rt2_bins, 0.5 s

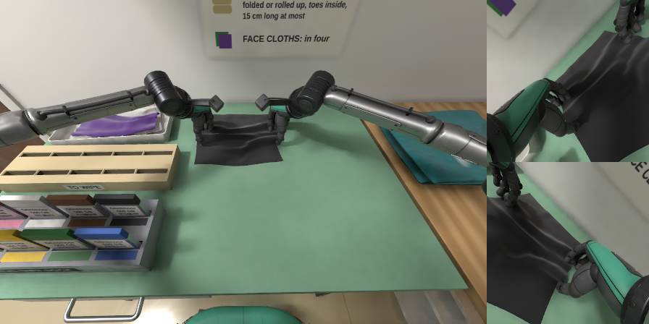R 625 -98 816, -2 4 -100, 98 21 -1, 48, tips 15 15 125, 21 75 126, 4 80 126, -13 72 122, -28 74 109. L 624 118 816, -1 -2 -100, -98 21 1, 52, tips 15 -14 124, 21 -78 125, 5 -84 125, -13 -76 122, -27 -78 110. Base. Head 0 38. Camera 175 0 1218, 64 0 -77, 0 -100 0

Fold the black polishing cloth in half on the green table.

0 132 128 128 127 128 128 132 128 130 128 128 129 128 128 129 128 128 129 128 128 129 128 130 128 127 128 128 128 137 128 123 128 128 130 128 127 130 128 128 130 128 128 129 127 128 128 128 128 128
